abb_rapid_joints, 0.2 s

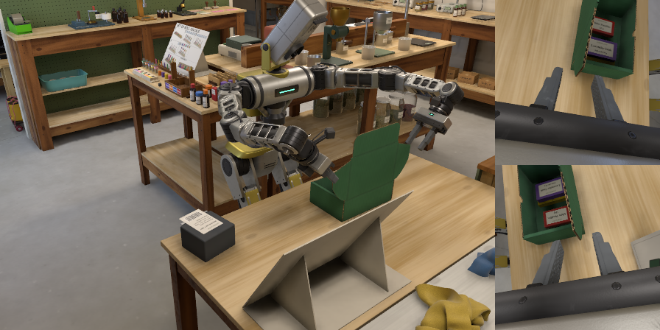R joints 90 32 -69 37 116 -98 -77, 590 -228 198, -2 68 -73, 100 -1 -4, 40. L joints 97 28 -93 39 136 -89 -77, 596 166 196, -4 -68 -73, -100 2 4, 40. Torso joints 374. Base. Camera 1436 -1091 842, -74 50 -46, 57 82 -1
T_ROB_R: MoveAbsJ [89.9,32.3,-68.7,37.1,116.3,-98.3,-77.3], vmax, fine, tool0;
T_ROB_R: g_MoveTo 40.5;
T_ROB_L: MoveAbsJ [97.2,28.0,-92.7,39.4,136.1,-88.6,-77.3], vmax, fine, tool0;
T_ROB_L: g_MoveTo 40.3;
Set_torso [374.1];
Set_base [0.0,0.0,0.0];

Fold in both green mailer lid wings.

T_ROB_R: MoveAbsJ [89.7,32.3,-68.7,37.6,116.0,-97.8,-76.9], vmax, fine, tool0;
T_ROB_L: MoveAbsJ [97.1,28.1,-92.6,39.7,135.9,-88.0,-77.0], vmax, fine, tool0;
